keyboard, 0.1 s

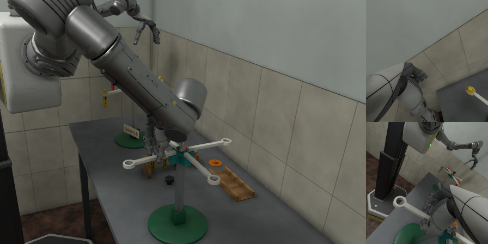R -53 436 798, -6 100 3, -47 -6 88, 23, tips 15 30 134, 25 70 135, 6 69 135, -11 45 66. L -163 273 1638, 0 100 0, -80 0 -60, 104, tips 9 10 133, 25 -112 135, 7 -113 135, -11 -113 131. Base. Camera 705, 2 39 92, 100 -5 0

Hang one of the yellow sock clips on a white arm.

R> d1 r13 w3 z3
